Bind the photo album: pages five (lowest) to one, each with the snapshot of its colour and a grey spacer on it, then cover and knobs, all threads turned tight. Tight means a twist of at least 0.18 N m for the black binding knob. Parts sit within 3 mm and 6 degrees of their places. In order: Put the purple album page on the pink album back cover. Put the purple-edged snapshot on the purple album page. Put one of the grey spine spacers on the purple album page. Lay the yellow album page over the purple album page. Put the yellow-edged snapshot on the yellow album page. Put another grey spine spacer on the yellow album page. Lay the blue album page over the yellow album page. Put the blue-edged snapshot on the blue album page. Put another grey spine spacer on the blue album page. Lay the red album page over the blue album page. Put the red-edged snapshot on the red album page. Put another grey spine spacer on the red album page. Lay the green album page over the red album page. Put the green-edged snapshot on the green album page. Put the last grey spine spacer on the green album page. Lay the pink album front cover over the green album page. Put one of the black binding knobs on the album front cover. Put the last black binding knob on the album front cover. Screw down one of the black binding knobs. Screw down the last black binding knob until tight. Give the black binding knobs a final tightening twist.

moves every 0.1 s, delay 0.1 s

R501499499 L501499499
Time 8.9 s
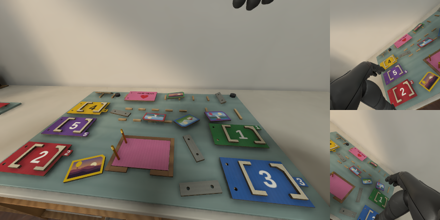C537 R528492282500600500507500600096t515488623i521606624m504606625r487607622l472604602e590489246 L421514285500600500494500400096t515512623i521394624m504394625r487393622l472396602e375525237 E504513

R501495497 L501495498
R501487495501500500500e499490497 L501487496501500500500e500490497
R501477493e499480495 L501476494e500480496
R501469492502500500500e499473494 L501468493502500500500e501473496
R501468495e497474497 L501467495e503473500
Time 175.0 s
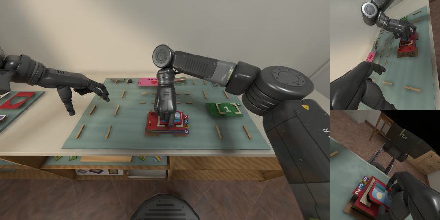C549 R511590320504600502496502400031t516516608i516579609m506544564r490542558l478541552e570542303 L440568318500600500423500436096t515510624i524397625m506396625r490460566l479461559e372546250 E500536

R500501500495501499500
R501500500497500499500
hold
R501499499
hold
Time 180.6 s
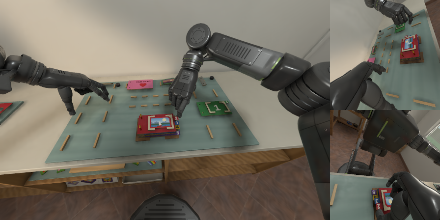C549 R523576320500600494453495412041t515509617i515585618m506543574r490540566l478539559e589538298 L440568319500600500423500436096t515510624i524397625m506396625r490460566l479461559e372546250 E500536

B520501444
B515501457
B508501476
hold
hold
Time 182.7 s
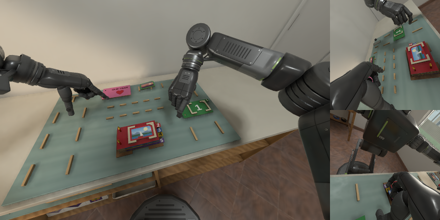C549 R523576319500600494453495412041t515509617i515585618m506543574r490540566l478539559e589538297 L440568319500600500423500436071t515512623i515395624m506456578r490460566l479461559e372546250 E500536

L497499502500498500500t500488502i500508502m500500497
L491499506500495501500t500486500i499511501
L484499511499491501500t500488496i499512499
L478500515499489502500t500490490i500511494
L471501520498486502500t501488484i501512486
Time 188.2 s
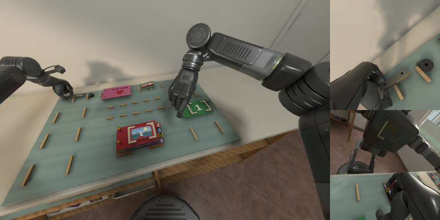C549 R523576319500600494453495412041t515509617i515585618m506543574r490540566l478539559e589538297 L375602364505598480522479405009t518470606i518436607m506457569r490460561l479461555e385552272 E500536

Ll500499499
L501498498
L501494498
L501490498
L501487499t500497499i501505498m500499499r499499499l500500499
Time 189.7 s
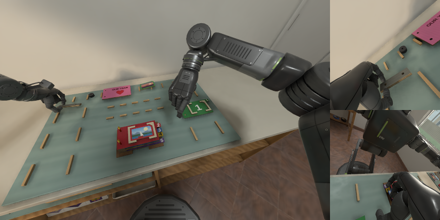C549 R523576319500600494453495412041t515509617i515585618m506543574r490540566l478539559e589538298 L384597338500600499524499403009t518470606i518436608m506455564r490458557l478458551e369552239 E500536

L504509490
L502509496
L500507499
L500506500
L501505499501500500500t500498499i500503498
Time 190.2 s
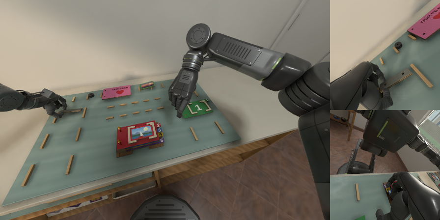C549 R523576319500600494453495412041t515509617i515585618m506543574r490540566l478539559e589538297 L385601336500600499523499403009t518470606i518436608m506455564r490458557l478458551e369552236 E500536

Lt501500500i500501500
Lt500501500i500499500
Lt499502500i500498500
Lt499503500i500497500
Lt500504500i500496500m500500501r500500501l500500501
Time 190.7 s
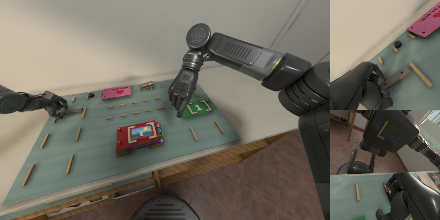C549 R523576319500600494453495412041t515509617i515585618m506543574r490540566l478539559e589538297 L385602336500600500523500403011t518471606i518434608m506455564r490458557l478458551e369552236 E500536

Lt499506500i499494499m500501505r500501502l501502503
Lm500501507r500502506l501503504
Lm500501507r500500504l500501504
Lm500500505r500501503l500500503
L501496499m500500503r500500502
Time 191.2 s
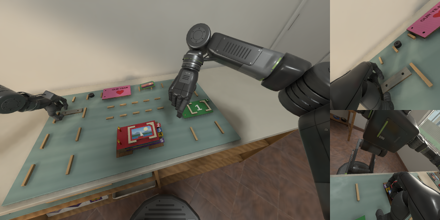C549 R523576319500600494453495412041t515509617i515585618m506543574r490540566l478539559e589538297 L385602336500600500523500403020t517478606i517428608m506457572r490459562l478460556e369552236 E500536

L501492499r500500502l501500502
L501486499m500500501r500500502
L500481499r500500502l500500502
L500479499
L501480499r500500501
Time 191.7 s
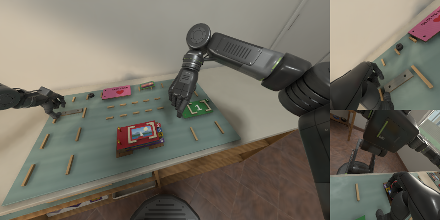C549 R523576319500600494453495412041t515509617i515585618m506543574r490540566l478539559e589538297 L385596336500600500523500403020t517478606i517428608m506457574r490459565l478460559e369552236 E500536

L501485500r500501501l501501501
L501491500
hold
hold
L501503499t500498500i500503500
L501509499500499500500i500502499
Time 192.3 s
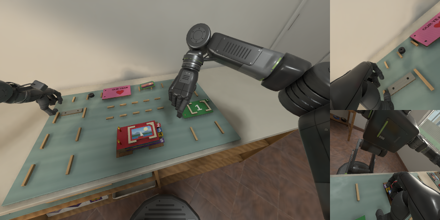C549 R523576319500600494453495412041t515509617i515585618m506543574r490540566l478539559e589538297 L385592336500600500523500403020t517478606i517428608m506457574r490460566l479461560e369551237 E500536

L501516498500498500500t500496500i500504499m500500498r500499498l500499498
L501519498500497501500t500501500i500501500m500499500r500499500l500499500
L501518499t500499500i500502500m500500499r500500499l500500499
L501514499i500500501m500500501r500500501l500500501
L501510499t500499500i500501500
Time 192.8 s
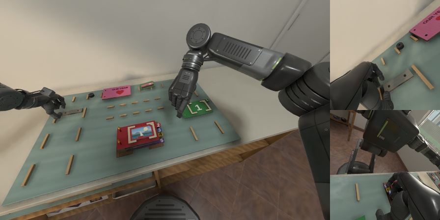C549 R523576319500600494453495412041t515509617i515585618m506543574r490540566l478539559e589538297 L385600336500600500526500404017t517476606i517431607m506456573r490459565l479461559e369552236 E500536

L501507499i500499500r500500501
Li500499500
hold
hold
Lt500496501i500504501
hold
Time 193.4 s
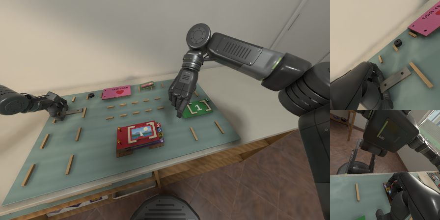C549 R523576319500600494453495412041t515509617i515585618m506543574r490540566l478539559e589538297 L385603336500600500526500403016t517475606i517431607m506457574r490460566l479461560e369553236 E500536

L501499499t501496500i501505500
Li501505500
Lt500502499i500501499
Lt499500499i500503499m500500499r500500499l500500499
Lt500497498i501504498m500500497r500500497l501500497
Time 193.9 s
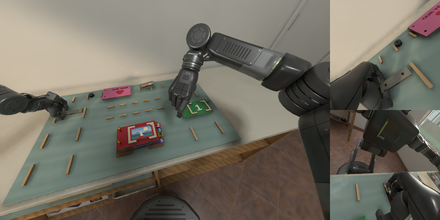C549 R523576319500600494453495412041t515509617i515585618m506543574r490540566l478539559e589538297 L385603336500600500526500403011t517472606i518436608m506457574r490460566l478461559e369553236 E500536

Lt500495498
Lt501495498i501505498m500500497r500500497l501500497
Lt500495499m500500497r500500497
Lm500500497r500500497l500500498
Lm500500497r500500497l500500498
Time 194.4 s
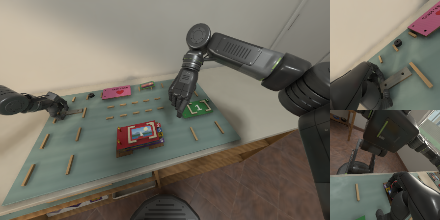C549 R523576319500600494453495412041t515509617i515585618m506543574r490540566l478539559e589538298 L385603336500600500526500403010t517471606i518436608m507456569r490460561l479461555e369553236 E500536

hold
Li501506498m500500497r500499497l500499498
L501495499
L501491499m500500497l500499498
L501486500m500499498r499499498
L503484498500501500500
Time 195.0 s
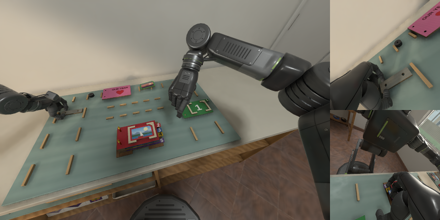C549 R523576319500600494453495412041t515509617i515585618m506543574r490540566l478539559e589538297 L385602336500600500526500403010t517471607i518436608m507456564r490459557l478459552e369553236 E500536

L512483495500507500500
L524482490500514500500r500498499l500499499
L538482486500522500500
L548482483500527500500
L554482481500531500500
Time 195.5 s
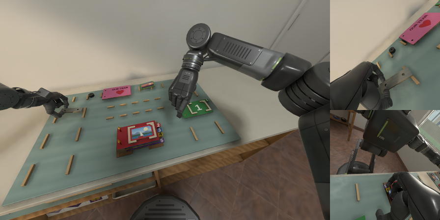C549 R523576319500600494453495412041t515509617i515585618m506543574r490540566l478539559e589538297 L395594332500600500506500400010t517471607i518436608m507455563r490457555l478458551e368552234 E500536

L554483480500532500500
L556483479500533499500e500495506
L556484479499533499500
L557485479500533499500
L557488479500534500500
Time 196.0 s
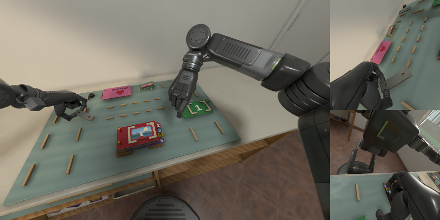C549 R523576320500600494453495412041t515509617i515585618m506543574r490540566l478539559e589538298 L418588324500600500459500409010t517471607i518436608m507455563r490457555l478458551e369551236 E500536

L558490479500534500500
L557491479499533500500e508496531
L556493479499532499500
L554493480500531499500
L548496482500528499500
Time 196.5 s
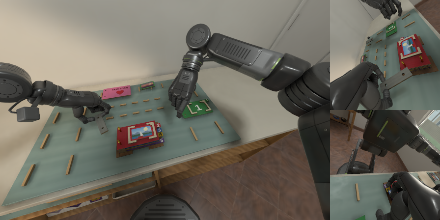C549 R523576319500600494453495412041t515509617i515585618m506543574r490540566l478539559e589538297 L445583314499600500418499443010t517471607i518436608m507455563r490457555l478458551e371549248 E500536

L538498486500523500500
L525503490499515500500
L515505494500508500500
L506505497500503499500
hold
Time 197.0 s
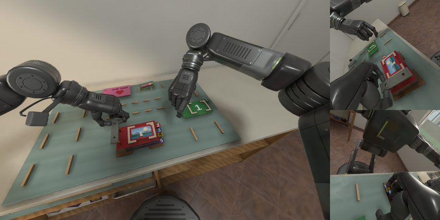C549 R523576319500600494453495412041t515509617i515585618m506543574r490540566l478539559e589538297 L461583308499600500403499474010t517471607i518436608m507455563r490457555l478458551e376549260 E500536

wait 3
L501499499
hold
L501500499
hold
hold
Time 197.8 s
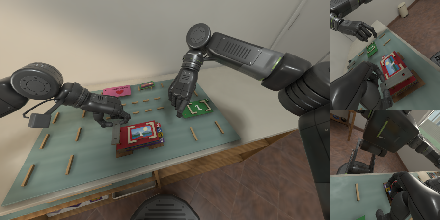C549 R523576319500600494453495412041t515509617i515585618m506543574r490540566l478539559e589538297 L462584308500600500403500475010t517471607i518436608m507455563r490457555l478458551e376550260 E500536

Lt501495498
hold
hold
L501500499499499501500
L501501500498498502500
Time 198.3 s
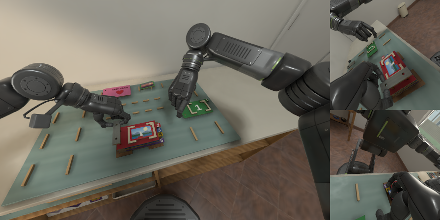C549 R523576319500600494453495412041t515509617i515585618m506543574r490540566l478539559e589538297 L462584308500600500403500475010t518471607i518436608m507455563r490457555l478458551e376550260 E500536

L501502500497498502500
L501503500
L501503499499499501500
L501503499
L501502499
